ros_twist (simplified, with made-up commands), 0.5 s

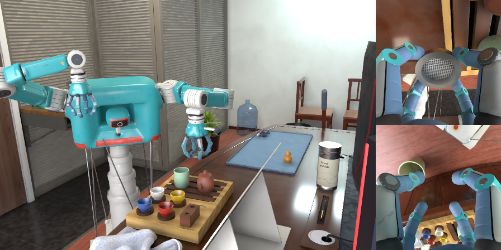R 311 -137 279, -1 0 -100, 24 97 0, 51, tips 0 -32 123, 32 0 123, 0 32 123, -32 0 123. L 527 273 128, -1 0 -100, 100 -2 -1, 51, tips 0 32 122, 32 0 123, 0 -32 122, -32 0 123. Base. Camera 1653 -48 564, -93 24 -26, 26 97 -3

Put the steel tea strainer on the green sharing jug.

right_twist: {linear: {x: 0.000, y: 0.000, z: 0.000}, angular: {x: 0.00, y: 0.00, z: 0.00}}
right_gripper: {position: 0.051}
right_thumb: {thumb_x: 0.000, thumb_y: 0.000, thumb_z: 0.000}
right_index: {index_x: 0.000, index_y: 0.000, index_z: 0.000}
right_middle: {middle_x: 0.000, middle_y: 0.000, middle_z: 0.000}
right_ring: {ring_x: 0.000, ring_y: 0.000, ring_z: 0.000}
left_twist: {linear: {x: 0.122, y: -0.148, z: 0.007}, angular: {x: 0.00, y: 0.00, z: -0.02}}
left_gripper: {position: 0.037}
left_thumb: {thumb_x: 0.000, thumb_y: 0.000, thumb_z: 0.000}
left_index: {index_x: 0.000, index_y: 0.000, index_z: 0.000}
left_middle: {middle_x: 0.000, middle_y: 0.000, middle_z: 0.000}
left_ring: {ring_x: 0.000, ring_y: 0.000, ring_z: 0.000}
cmd_vel: {linear: {x: 0.000, y: 0.000}, angular: {z: 0.000}}
